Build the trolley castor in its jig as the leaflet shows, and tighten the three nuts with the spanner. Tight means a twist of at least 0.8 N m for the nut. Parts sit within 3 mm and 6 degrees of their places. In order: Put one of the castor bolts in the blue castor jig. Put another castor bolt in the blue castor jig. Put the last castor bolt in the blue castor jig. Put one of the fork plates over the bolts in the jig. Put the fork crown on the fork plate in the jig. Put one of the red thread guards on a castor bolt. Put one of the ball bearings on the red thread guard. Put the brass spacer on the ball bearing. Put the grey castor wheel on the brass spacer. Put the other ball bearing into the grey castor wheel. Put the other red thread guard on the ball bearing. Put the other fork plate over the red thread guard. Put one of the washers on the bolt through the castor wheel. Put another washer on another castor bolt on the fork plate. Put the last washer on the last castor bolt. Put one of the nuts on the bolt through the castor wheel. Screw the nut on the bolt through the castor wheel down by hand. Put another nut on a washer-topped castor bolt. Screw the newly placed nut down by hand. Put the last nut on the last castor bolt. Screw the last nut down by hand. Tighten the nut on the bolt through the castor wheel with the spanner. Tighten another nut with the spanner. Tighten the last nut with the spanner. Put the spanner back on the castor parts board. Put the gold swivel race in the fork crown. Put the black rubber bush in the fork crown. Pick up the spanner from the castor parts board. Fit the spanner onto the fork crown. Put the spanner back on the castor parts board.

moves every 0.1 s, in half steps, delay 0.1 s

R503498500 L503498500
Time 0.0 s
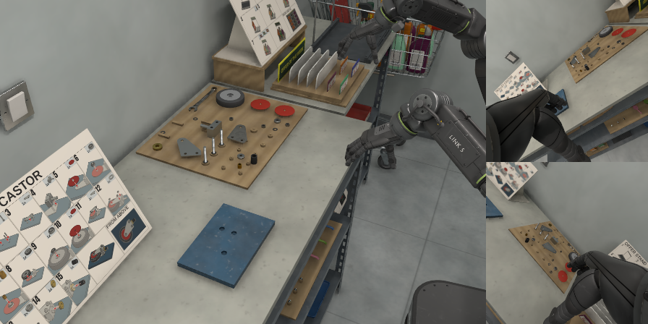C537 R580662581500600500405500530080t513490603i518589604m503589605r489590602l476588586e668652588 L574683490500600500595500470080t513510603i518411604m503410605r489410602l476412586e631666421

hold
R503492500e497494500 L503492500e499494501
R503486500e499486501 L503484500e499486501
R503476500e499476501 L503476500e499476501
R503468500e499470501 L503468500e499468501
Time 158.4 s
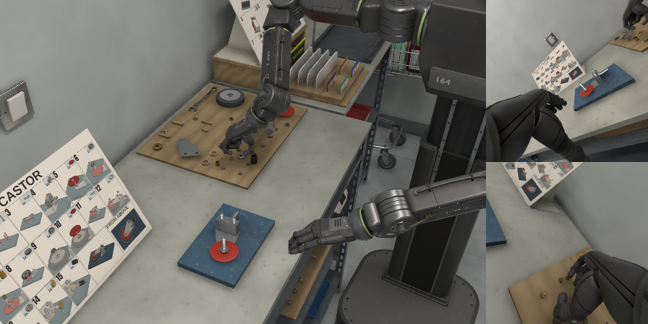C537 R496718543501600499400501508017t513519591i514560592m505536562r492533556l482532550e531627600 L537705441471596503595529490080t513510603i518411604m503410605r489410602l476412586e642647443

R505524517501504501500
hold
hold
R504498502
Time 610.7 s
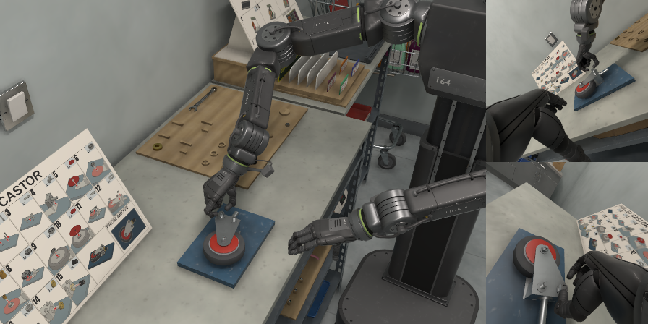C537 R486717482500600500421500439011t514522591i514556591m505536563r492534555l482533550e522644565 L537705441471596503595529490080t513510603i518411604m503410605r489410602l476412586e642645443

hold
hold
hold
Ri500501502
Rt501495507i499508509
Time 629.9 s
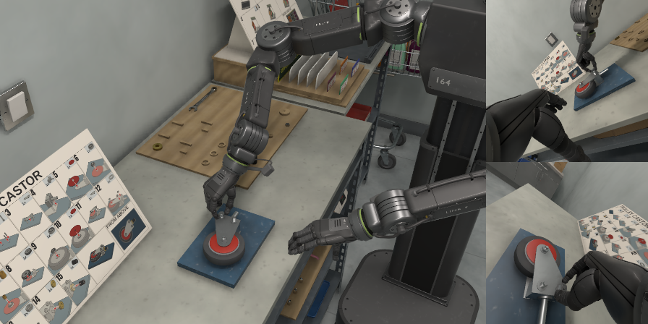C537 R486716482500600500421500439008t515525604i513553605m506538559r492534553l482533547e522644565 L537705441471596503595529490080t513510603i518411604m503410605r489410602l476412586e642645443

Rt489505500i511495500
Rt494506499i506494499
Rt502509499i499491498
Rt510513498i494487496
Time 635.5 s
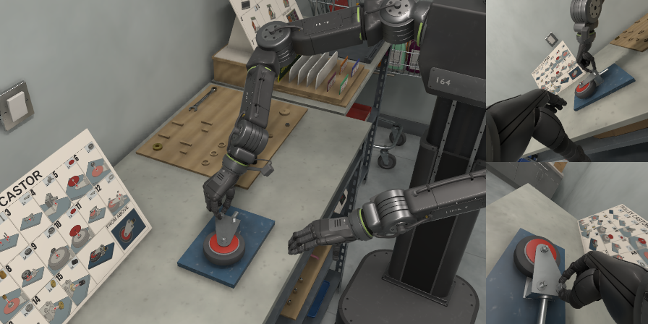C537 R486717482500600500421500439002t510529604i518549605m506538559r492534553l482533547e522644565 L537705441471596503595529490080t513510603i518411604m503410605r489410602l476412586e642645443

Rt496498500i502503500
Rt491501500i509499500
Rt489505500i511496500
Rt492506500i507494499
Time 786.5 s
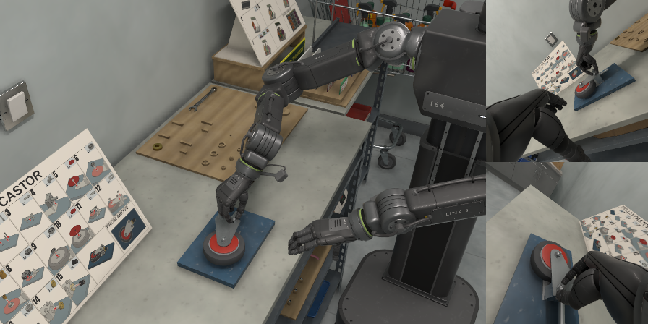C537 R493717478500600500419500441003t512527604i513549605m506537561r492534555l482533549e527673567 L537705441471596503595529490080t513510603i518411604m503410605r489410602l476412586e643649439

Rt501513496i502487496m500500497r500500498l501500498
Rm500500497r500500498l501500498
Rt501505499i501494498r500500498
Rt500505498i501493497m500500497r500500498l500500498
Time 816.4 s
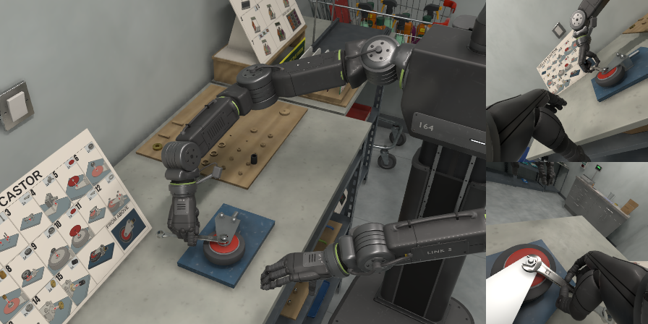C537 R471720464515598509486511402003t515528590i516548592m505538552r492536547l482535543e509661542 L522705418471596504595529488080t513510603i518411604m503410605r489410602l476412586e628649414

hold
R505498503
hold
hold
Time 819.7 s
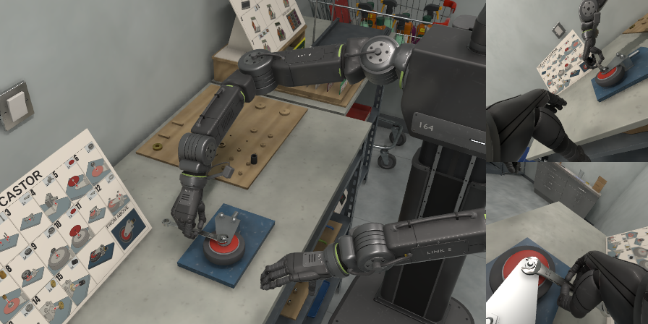C537 R472719469518598503454511412001t515531590i515551593m505537562r492534555l482532550e510657552 L522705418471596504595529488080t513510603i518411604m503410605r489410602l476412586e628649414

R512498519500524500500
R513498521500526500500i502488493
R514498519501524501500
R512498516501518501500i502487492
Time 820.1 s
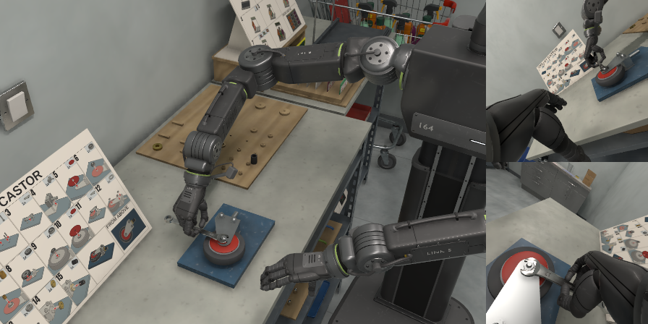C537 R473719470518598500442510419001t515531590i515552593m505537562r492534555l482532550e511655556 L522706418471596504595529488080t513510603i518411604m503410605r489410602l476412586e628648414

R511500512i502486492
R508500509500504500500
Ri503485491
R507498507
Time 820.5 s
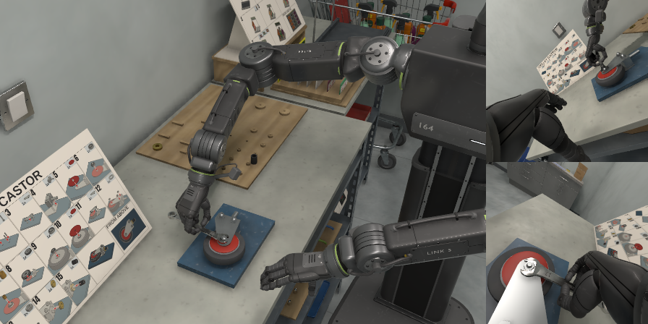C537 R474719472517598499436510424001t515531590i515551593m505537562r492534555l482532550e511654557 L522705418471596504595529488080t513510603i518411604m503410605r489410602l476412586e628648414

Rt500502500i504484490
hold
Ri504484489
hold
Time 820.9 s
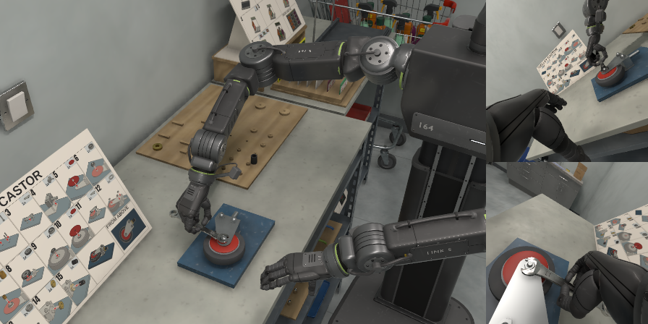C537 R474719472518598499436511424001t515530590i515551593m505537562r492534555l482532550e511654557 L522705418471596504595529488080t513510603i518411604m503410605r489410602l476412586e628648414

Rt499503500i504484488
R505498506500504500500i504483488
R508498509500510500500t499504500
R511498512500516500500i505483487
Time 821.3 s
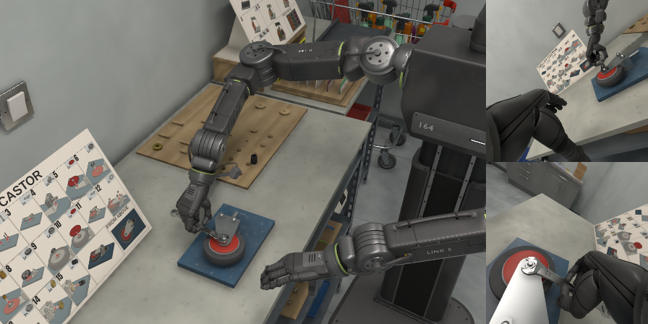C537 R474719472518598499435511424001t515530590i515550593m505537562r492534555l482532550e511654557 L522705418471596504595529488080t513510603i518411604m503410605r489410602l476412586e628649414

R513498512501520501500i505483486
R515498514501522501500t499505500
R516498515501522501500i505482485
R515498514500518500500t499505499
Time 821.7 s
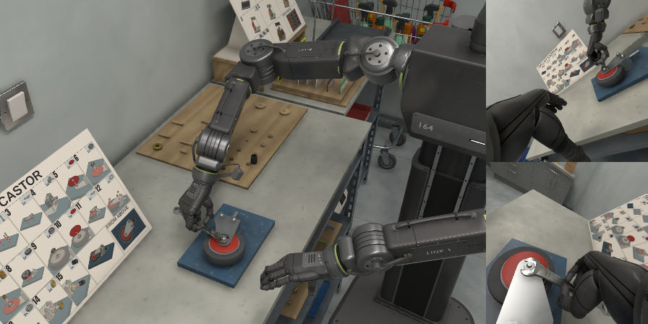C537 R475719473518598497427511432001t515530591i515550593m505537562r492534555l482532550e511653559 L522706418471596504595529488080t513510603i518411604m503410605r489410602l476412586e628649414

Rt499505499i505481484
hold
Rt499506498i505481483
hold
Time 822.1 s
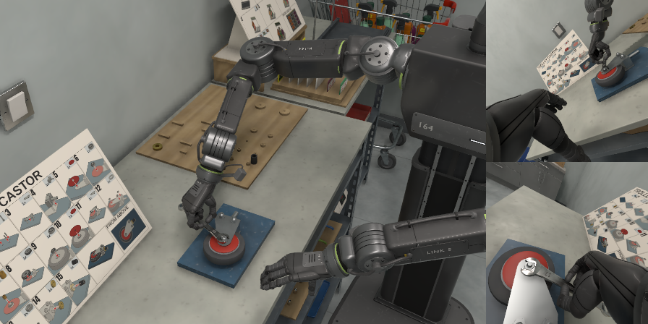C537 R476719475518598495422511438001t515530591i515550593m505537562r492534555l482532550e512652560 L522705418471596504595529488080t513510603i518411604m503410605r489410602l476412586e628648414

R505500503500500503500
Rt498508497i505481483
hold
Rt498509497
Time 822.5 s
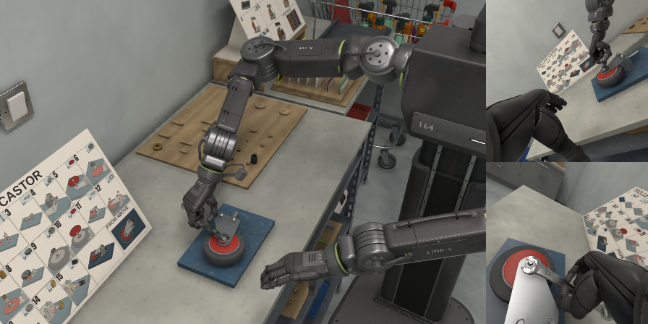C537 R477719475517598495422511439001t515529590i515549593m505537562r492534555l482532550e512652560 L522705418471596504595529488080t513510603i518411604m503410605r489410602l476412586e628649414

Rt498510497
R501496499t498511497
Rt498512496
R504498502499506501500
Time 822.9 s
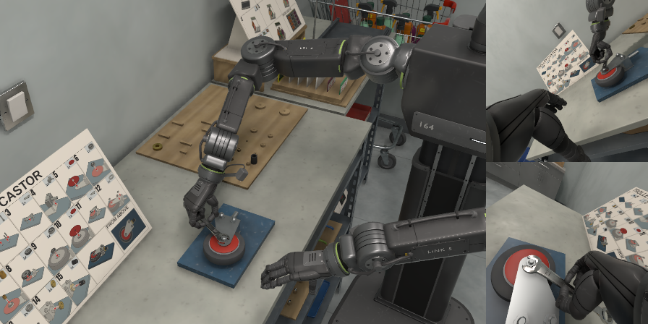C537 R477719475517598496422511439002t515528590i515548593m505537562r492534555l482532550e512652560 L522705418471596504595529488080t513510603i518411604m503410605r489410602l476412586e628649414

R508498506499514501500t497513496
R512498508500520500500
R512498508500520500500t498514496
R511498506500514500500
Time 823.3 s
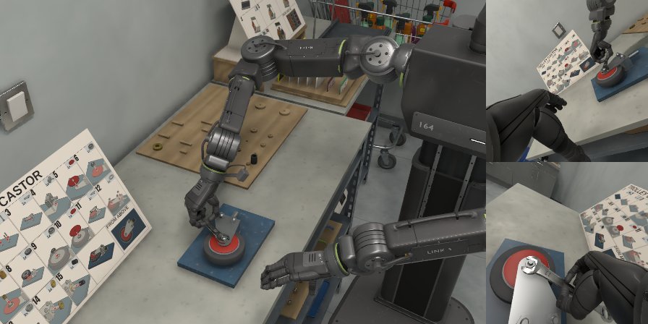C537 R478719476517598494418511444001t514529590i515548593m505537562r492534555l482532550e512652561 L522705418471596504595529488080t513510603i518411604m503410605r489410602l476412586e628649414

Rt498514495
hold
hold
Rt500510497i504487487
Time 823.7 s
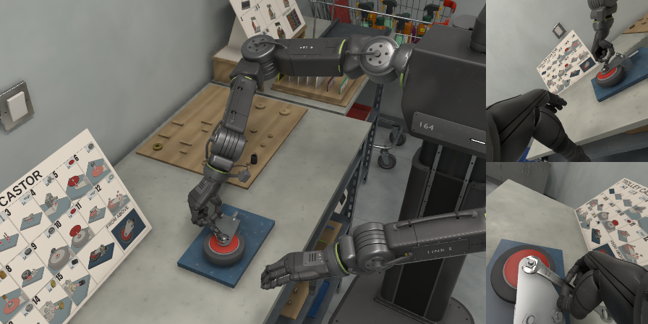C537 R479719476517598493414511450000t513532589i516545591m505537562r492534555l482532550e512651561 L522705418471596504595529488080t513510603i518411604m503410605r489410602l476412586e628649414

R503500500t502500502i500501500
Rt502497502i499504502
Ri499505503
Rt502497501
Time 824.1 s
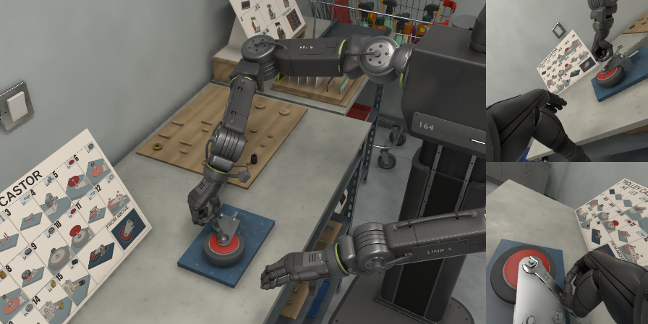C537 R479720476517598493414511449000t512534589i516544589m505537562r492534555l482532550e512652561 L522705418471596504595529488080t513510603i518411604m503410605r489410602l476412586e628649414

R503496500t502497501i500504501
R504490502t501492501i499508500
R504484502501502501500t500491502i499508500
R507482502504508507500t500493501i499506500
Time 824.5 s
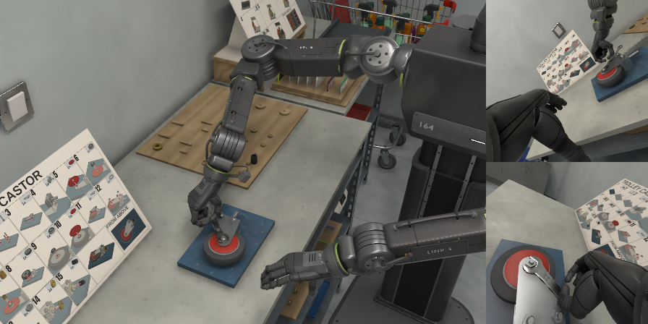C537 R479719476517598493414511449002t514529590i515550591m505537562r492534555l482532550e512651561 L522705418471596504595529488080t513510603i518411604m503410605r489410602l476412586e628649414

R511482501506516513500t500497500
R517488501509522516500t500499499
R520494501512524519500
R520502501510522518500
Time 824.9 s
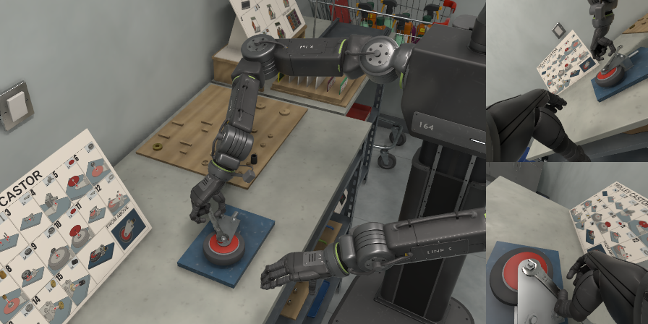C537 R480717477510599495410507457011t514523591i515556592m505537562r492534555l482532550e512651561 L522705418471596504595529488080t513510603i518411604m503410605r489410602l476412586e628649414

R518506503509520516500
R514506501
R508502501502506506500
hold
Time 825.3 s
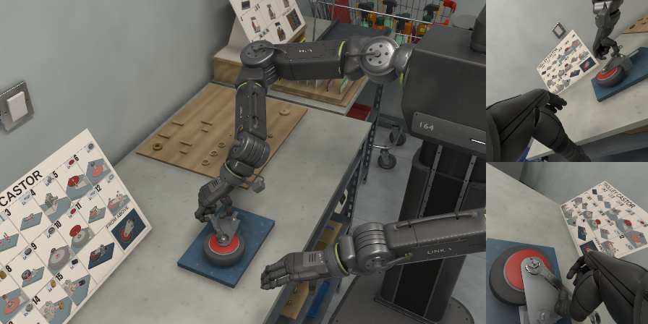C537 R482718477500600500405500468011t514523590i514556592m505537562r492534555l482532550e512654558 L522705418471596504595529488080t513510603i518411604m503410605r489410602l476412586e628649414

hold
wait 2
R503504500
R501508501
R503510503
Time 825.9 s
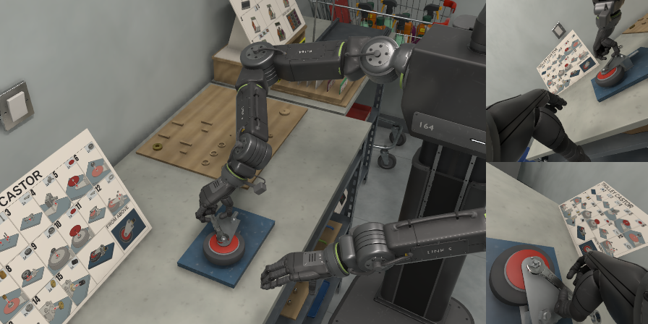C537 R482718477500600500405500469011t514523590i514556592m505537562r492534555l482532550e511655558 L522705418471596504595529488080t513510603i518411604m503410605r489410602l476412586e628649414

R503510503
R504510502
R504508502
hold
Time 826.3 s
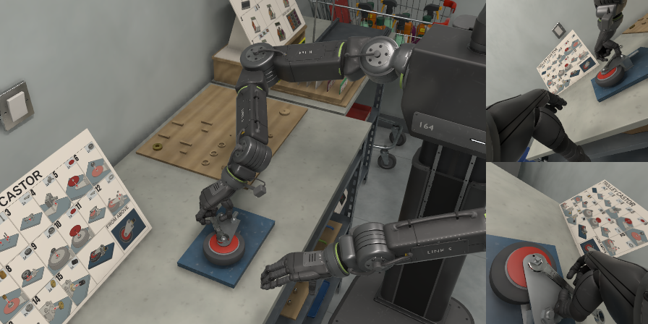C537 R482720477500600500405500469011t514523590i514556592m505537562r492534555l482532550e512656558 L522705418471596504595529488080t513510603i518411604m503410605r489410602l476412586e628649414

hold
hold
Rt500503500i500497500
Rt500505500i500495500
hold
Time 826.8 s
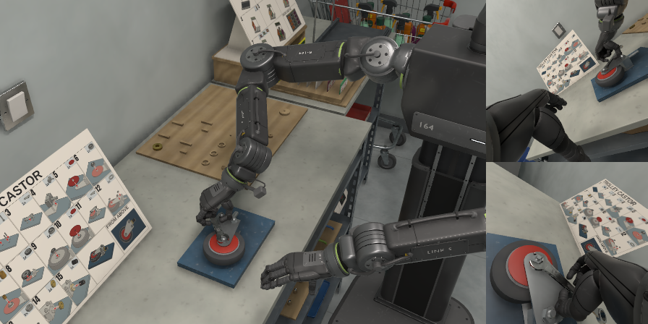C537 R482721477500600500405500469009t514524590i514555592m505537562r492534555l482532550e512656558 L522705418471596504595529488080t513510603i518411604m503410605r489410602l476412586e628649414

Ri501495500
Ri500500499
Rt500501500i500501500
Rt501502500
Rt501503500
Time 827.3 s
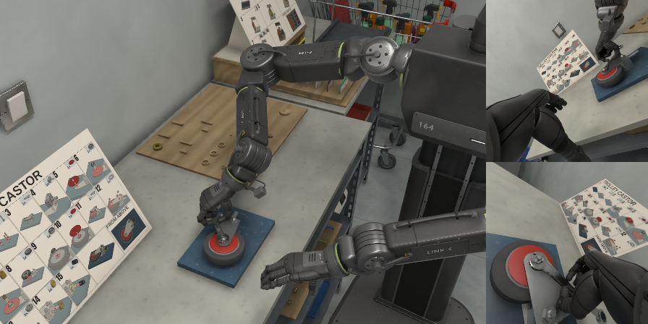C537 R482721477500600500405500469004t514528591i515553592m505537562r492534555l482532550e512656558 L522705418471596504595529488080t513510603i518411604m503410605r489410602l476412586e628649414

Rt500504500
Rt500499500i500499500
Rt500501498i500496498
Rt501502498i501495498m500500498r500500498l501501498
Rm500500497
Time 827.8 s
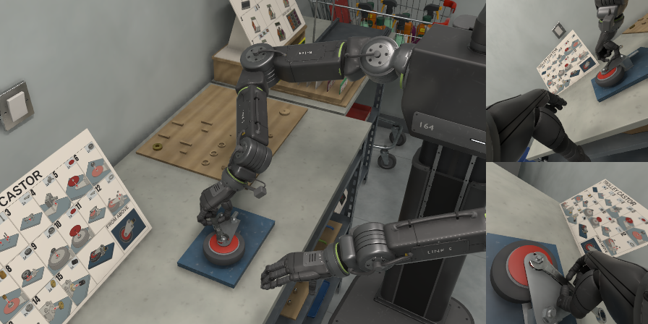C537 R482721477500600500405500469002t514529590i515552592m505537562r492534555l482532550e512656558 L522705418471596504595529488080t513510603i518411604m503410605r489410602l476412586e628649414

Rr500500498l501500498
Rt500503499l500500499
Rt500501500i500499500m500500501l500500501
Rt500499500i500501500r500500501
Rt500498500i500502500
Rt500497500i500502500
Rt500498500
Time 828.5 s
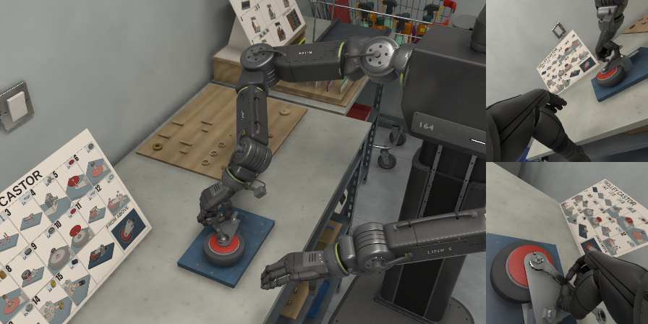C537 R482721477500600500405500469003t515529590i515553592m505537560r492534554l482533548e512656558 L522705418471596504595529488080t513510603i518411604m503410605r489410602l476412586e628649414

Rt500498500m500500501
R500500500r500500501l500500501
R500502500m500500501
Rt500499500
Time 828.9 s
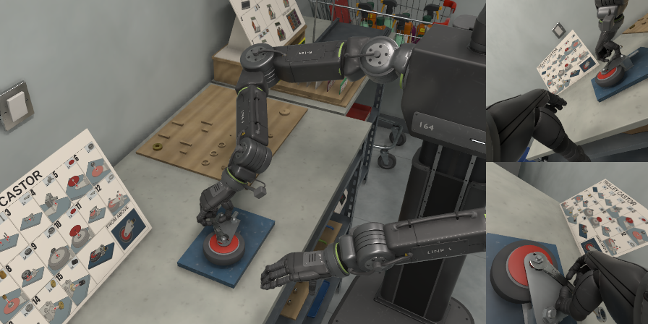C537 R482721477500600500405500469006t515526590i515554592m505537561r492534554l482533549e512656558 L522705418471596504595529488080t513510603i518411604m503410605r489410602l476412586e628649414

Rm500500501
hold
Rt500499501
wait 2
Rt500503500i500497500r500500501
Rt500504500i500495500
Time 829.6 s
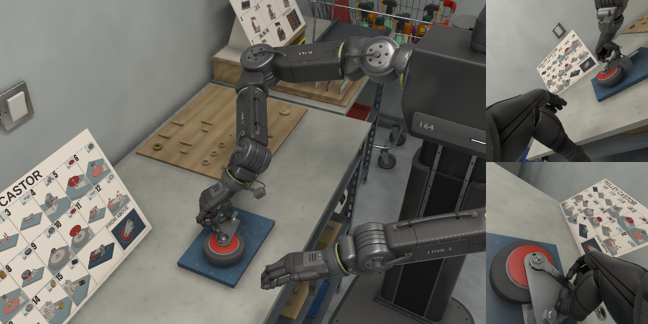C537 R482721477500600500405500469008t515525590i515554592m505537562r492534555l482533550e512656558 L522705418471596504595529488080t513510603i518411604m503410605r489410602l476412586e628649414

Rt500504500i500495500
R503500500i500495500
Ri500500499
Rt500502500i500501499
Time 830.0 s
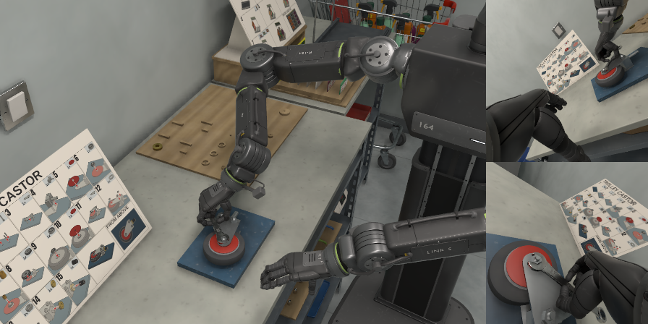C537 R482721477499600500405500469002t515529590i515550592m506537562r492534556l482533550e512656558 L522705418471596504595529488080t513510603i518411604m503410605r489410602l476412586e628649414

Rt500503500
Rt500503500
Rt500503500
Rt500503500
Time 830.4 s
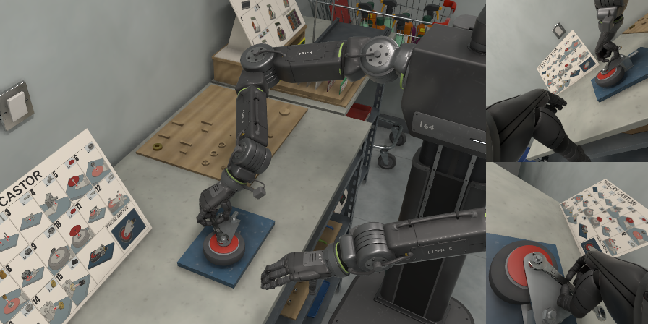C537 R482721477500600500405500469001t515531590i515553592m505537562r492534556l482533550e512656558 L522705418471596504595529488080t513510603i518411604m503410605r489410602l476412586e628649414

Rt500503500
Rt500498500i500499500
Rt500501499i500496499r499500499
Rt501504497i501493497m500500497r500500497l500500498
